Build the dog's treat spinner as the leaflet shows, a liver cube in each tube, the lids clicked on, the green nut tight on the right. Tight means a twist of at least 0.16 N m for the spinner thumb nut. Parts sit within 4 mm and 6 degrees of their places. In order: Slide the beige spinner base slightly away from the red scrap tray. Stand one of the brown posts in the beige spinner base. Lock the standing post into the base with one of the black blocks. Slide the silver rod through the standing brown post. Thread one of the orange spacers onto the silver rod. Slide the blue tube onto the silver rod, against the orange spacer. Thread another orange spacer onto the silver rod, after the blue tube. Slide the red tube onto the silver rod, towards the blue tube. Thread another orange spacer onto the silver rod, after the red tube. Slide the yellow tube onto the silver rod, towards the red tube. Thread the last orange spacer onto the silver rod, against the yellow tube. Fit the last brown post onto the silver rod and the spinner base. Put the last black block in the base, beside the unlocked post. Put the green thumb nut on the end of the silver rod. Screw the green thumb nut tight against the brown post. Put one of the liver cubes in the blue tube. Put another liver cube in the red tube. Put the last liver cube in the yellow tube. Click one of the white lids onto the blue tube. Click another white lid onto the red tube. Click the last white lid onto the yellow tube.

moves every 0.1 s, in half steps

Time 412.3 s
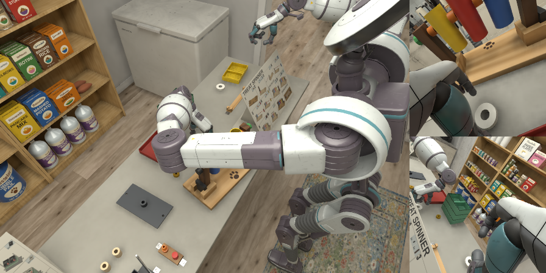C549 R559686559480598495403479489015t524533633i526583635m509554593e706656550 L483763472500600500412500548055t522493653i521391655m509445593e465673386

L499540498t500495500i500505500e505516508
L500532500t500495500i500505500
L500518500t500495500i500505500
Lt500495500i500505500
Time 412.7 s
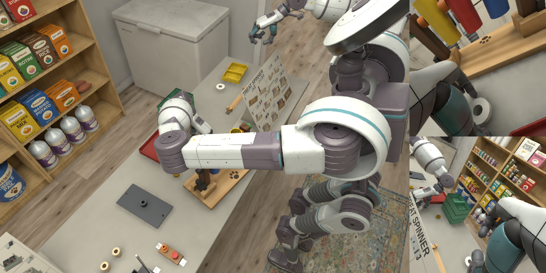C549 R559686559480598495403479489015t524533633i526583635m509554593e706656550 L483769472500600500412500548046t522487653i521397655m509445593e466676387

Lt500496500i500505500
Lt500496500i500505500
Lt500496500i500505500
Lt500496500i500505500
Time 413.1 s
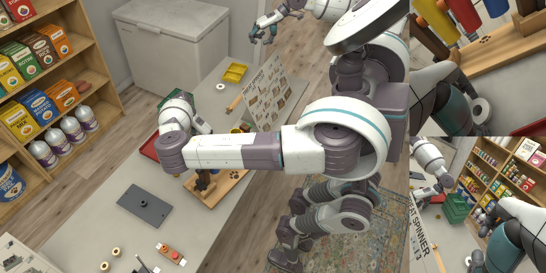C549 R559686559480598495403479489015t524533633i526583635m509554593e706656550 L483769471500600500412500548038t522483653i521402655m509445593e466676387

Lt500496500i501505500
Lt500496500i501505500
Li501505500
Lt500496500i500505500
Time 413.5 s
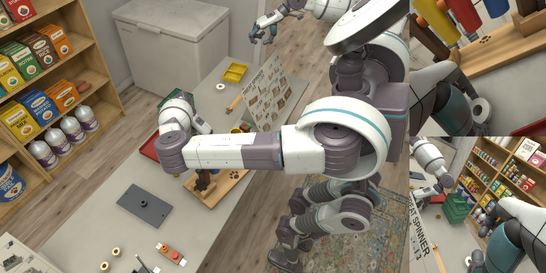C549 R559686559480598495403479489015t524533633i526583635m509554593e706656550 L483769471500600500412500548032t521479653i522407655m509445593e466676387

Lt500501500i499500500
Lt500494499i500507499m500500499
Lt501485498i502514498m500501496
Lt501479496i503521495
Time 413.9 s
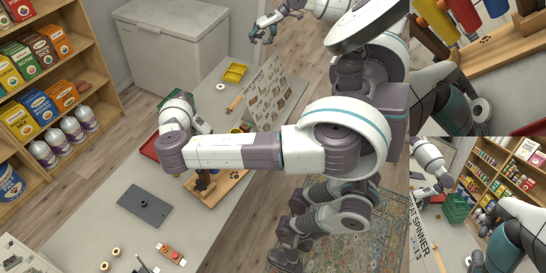C549 R559686559480598495403479489015t524533633i526583635m509554593e706656550 L483769471500600500412500548030t521477653i522409655m509445592e466676387

Li503520496m500500496
Lt501479496i503522495m500500496
L500496500m500500496
L500470500m500500496
